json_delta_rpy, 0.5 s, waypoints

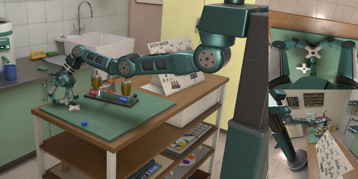R 694 205 12, 7 3 -100, -26 -96 -4, 42, tips 0 -29 137, 25 14 136, -26 15 136. Base. Camera -417 900 568, 65 -68 -35, -71 -70 4

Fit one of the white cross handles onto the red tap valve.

{"arm": {"position": {"x": 0.1, "y": 0.1, "z": 13.5}, "grip": 0.18, "thumb": {"thumb_x": 0.0, "thumb_y": 13.7, "thumb_z": -6.9}, "index": {"index_x": -19.8, "index_y": -11.9, "index_z": -13.7}, "middle": {"middle_x": 21.2, "middle_y": -12.1, "middle_z": -13.9}}}
